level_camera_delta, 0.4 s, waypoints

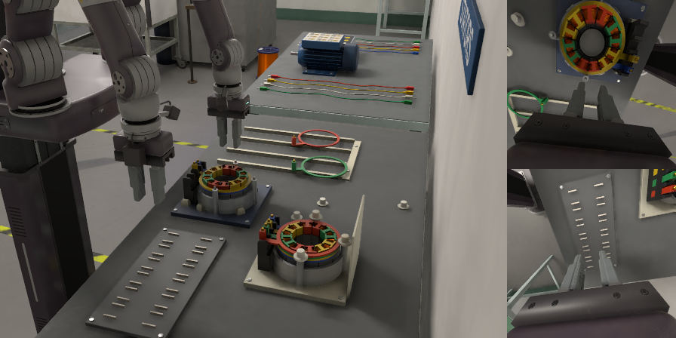R -197 496 866, 0 100 0, 95 0 -30, 30. L -63 560 1243, 1 100 -2, -95 1 30, 26. Base. Camera 687, 0 46 89, 100 1 0

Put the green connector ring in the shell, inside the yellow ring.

R506502500499500500500 L506503500500500500500
